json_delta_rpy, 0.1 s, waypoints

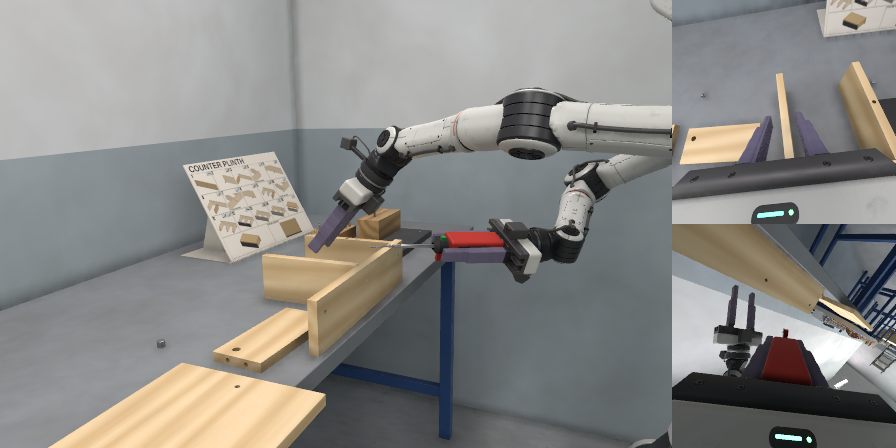R 525 89 151, 77 63 7, -58 75 -33, 42. L 780 93 140, 64 1 -77, 1 -100 0, 44. Base. Camera 261 1071 420, 43 -88 -21, -90 -44 -3

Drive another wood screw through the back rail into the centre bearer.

{"right": {"position": {"x": 0.7, "y": 2.9, "z": -15.2}, "rotation": {"roll": 4.3, "pitch": 2.5, "yaw": -7.4}, "grip": 0.25}, "left": {"position": {"x": -0.3, "y": 0.2, "z": 0.5}, "rotation": {"roll": -0.1, "pitch": 0.2, "yaw": 0.4}}, "base": {"forward": 0.0, "left": -0.1, "turn_left": 0.0}}
